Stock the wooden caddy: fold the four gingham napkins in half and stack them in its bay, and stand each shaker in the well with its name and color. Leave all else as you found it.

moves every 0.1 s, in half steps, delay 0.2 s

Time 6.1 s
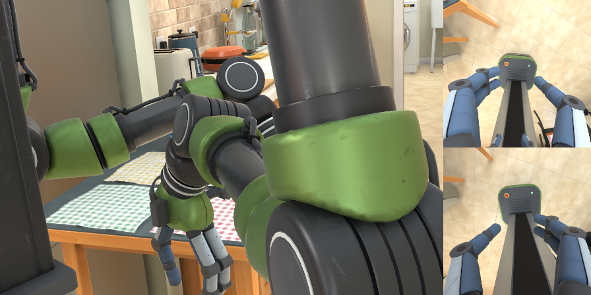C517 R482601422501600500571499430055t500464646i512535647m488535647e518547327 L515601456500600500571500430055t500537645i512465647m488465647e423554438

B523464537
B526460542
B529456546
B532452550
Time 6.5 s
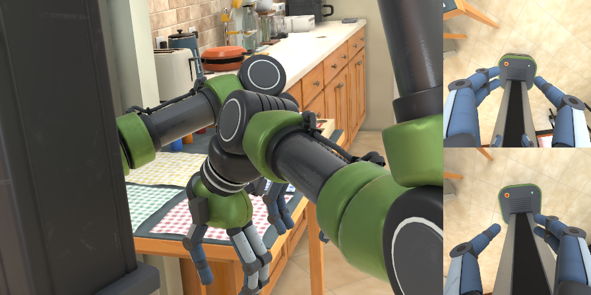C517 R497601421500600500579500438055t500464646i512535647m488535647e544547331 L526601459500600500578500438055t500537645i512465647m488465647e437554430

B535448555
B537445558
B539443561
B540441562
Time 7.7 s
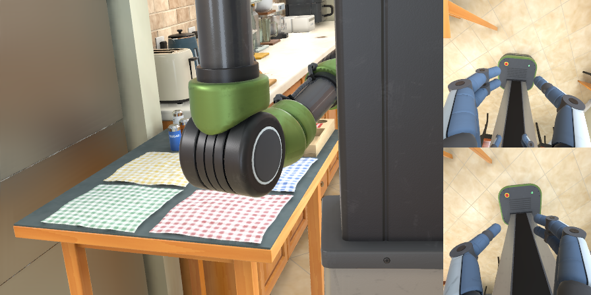C517 R561601441499600500599501487055t500464646i512535647m488535647e647547387 L567601488500600500599500487055t500537645i512465647m488465647e504554418

B533451552
B530455548
B527459544
B524463539
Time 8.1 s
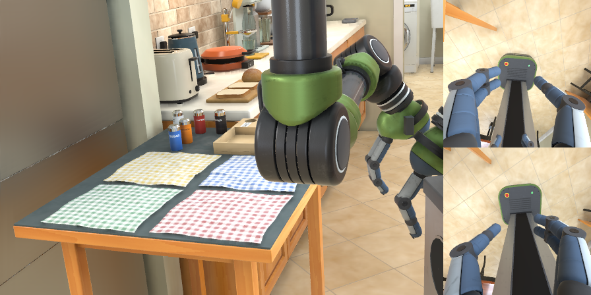C517 R577601452499600500600501503055t500464646i512535647m488535647e670547413 L575601500500600500600500502055t500537645i512465647m488465647e524554421

R497500497 B520468533
B517473527
B513479521
B509485515
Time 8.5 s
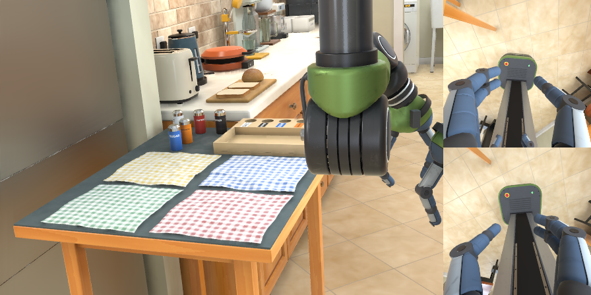C517 R586601462499600500599501513055t500464646i512535647m488535647e683547432 L579601509500600500599500513055t500537645i512465647m488465647e536554424

B505492509
hold
hold
hold
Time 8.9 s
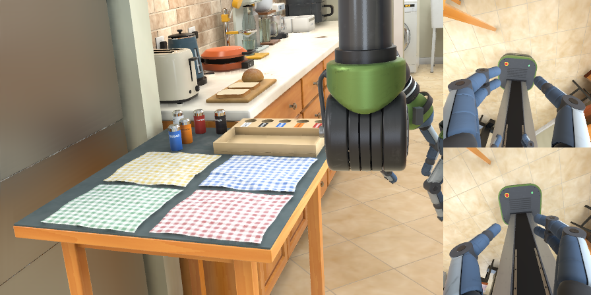C517 R588601464499600500599501516055t500464646i512535647m488535647e686547438 L580601512500600500599500516055t500537645i512465647m488465647e540554426

hold
hold
hold
B501499501
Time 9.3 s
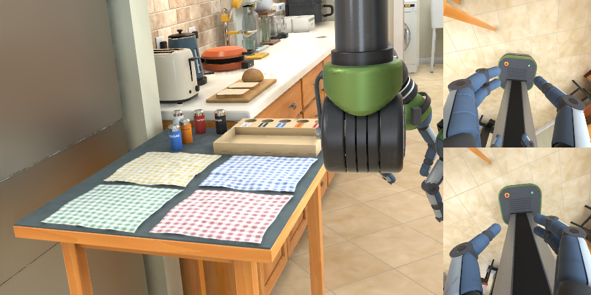C517 R587601464500600500599500516055t500464646i512535647m488535647e686547437 L580601511500600500599500516055t500537645i512465647m488465647e540554426

B503496505
B508491511
B513486518
B518481525
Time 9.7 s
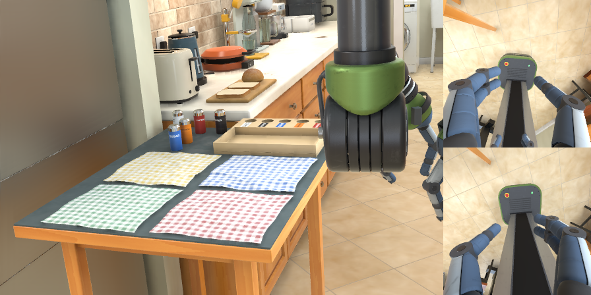C517 R588601465500600500598500517055t500464646i512535647m488535647e687547440 L580601512500600500599500517055t500537645i512465647m488465647e541554427

B523475531
B527470537
B531466543
B535463549
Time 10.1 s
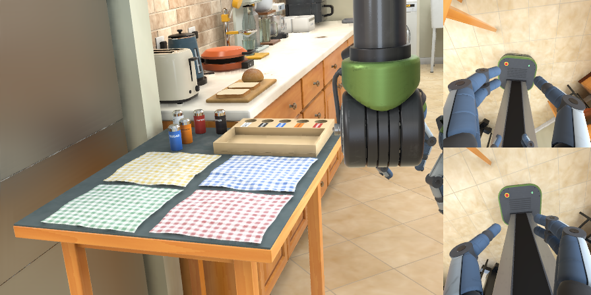C517 R593601475500600500597500526055t500464646i512535647m488535647e693547459 L580601521500600500597500526055t500537645i512465647m488465647e549554432

B539460553
B542457557
B545454561
B548451565
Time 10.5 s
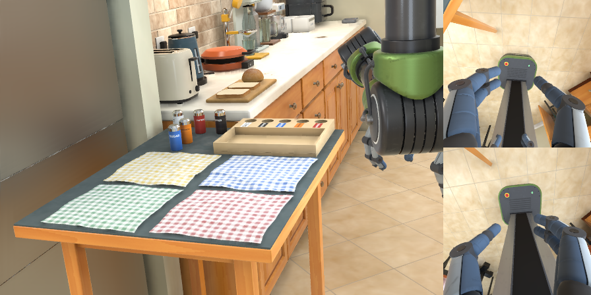C517 R598601489500600500592500539055t500464646i512535647m488535647e699547482 L579601534500600500592500538055t500537645i512465647m488465647e559554440

B550449567
B551448568
B552448569
B552448570
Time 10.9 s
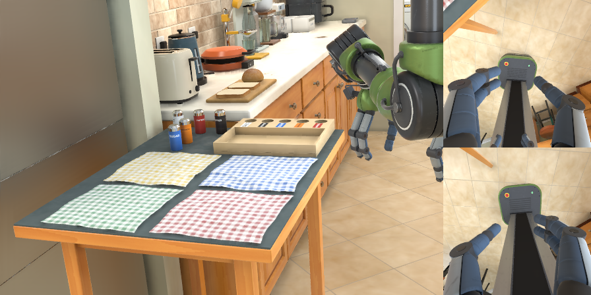C517 R601601515500600500582500558055t500464646i512535647m488535647e701547535 L574601555500600500582500557055t500537645i512465647m488465647e575554460

B552448570
B551448569
B550449568
B548451565
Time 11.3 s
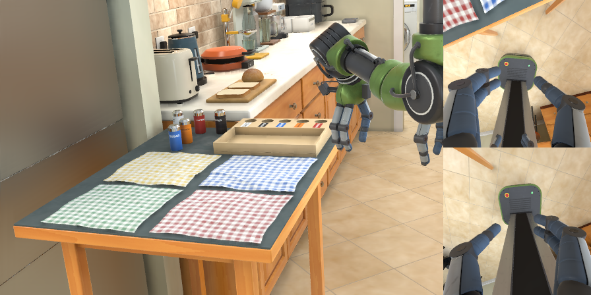C517 R599601540500600500568501573055t500464646i512535647m488535647e693547579 L564601572500600500568500573055t500537645i512465647m488465647e585554480

B546453562
B543455559
B540458555
B537462550
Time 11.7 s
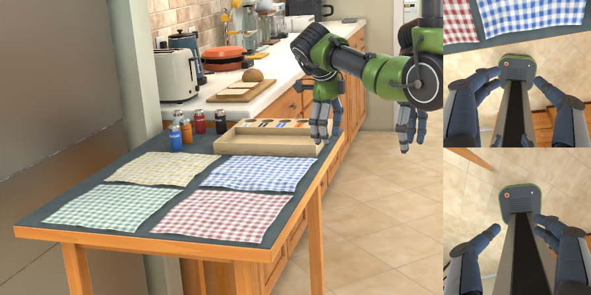C517 R593601561500600499553501585055t500464646i512535647m488535647e678547617 L553601587500600500554500584055t500537645i512465647m488465647e590554500

B533466545
B528470540
B524474534
B519478527
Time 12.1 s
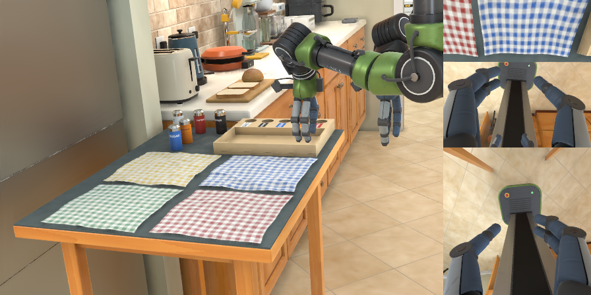C517 R587601575500600499542501591055t500464646i512535647m488535647e666547638 L543601595500600500543500590055t500537645i512465647m488465647e591554512

B515483520
B510489514
B505495507
hold
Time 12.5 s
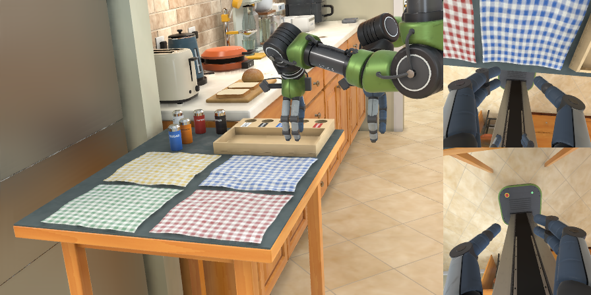C517 R582601583500600499535501594055t500464646i512535647m488535647e654547655 L537601600500600500536500593055t500537645i512465647m488465647e592554522

hold
hold
hold
hold
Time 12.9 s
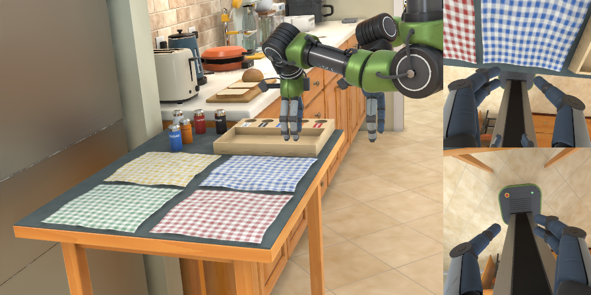C517 R582601582500600500535500594055t500464646i512535647m488535647e654547655 L537601599500600500535500594055t500537645i512465647m488465647e592554522

hold
B504500500
B513499500
B526499499
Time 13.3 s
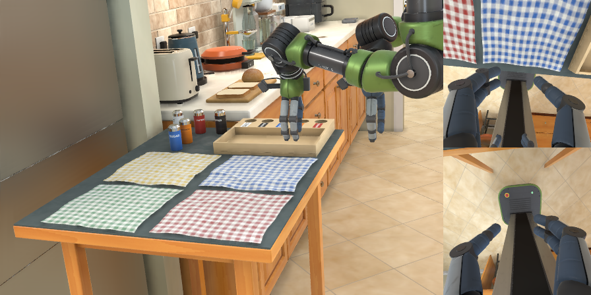C517 R582601583500600500535500594055t500464646i512535647m488535647e653547655 L537601599500600500535500594055t500537645i512465647m488465647e591554522

B538498498
B548498498
B555497498
B557497498
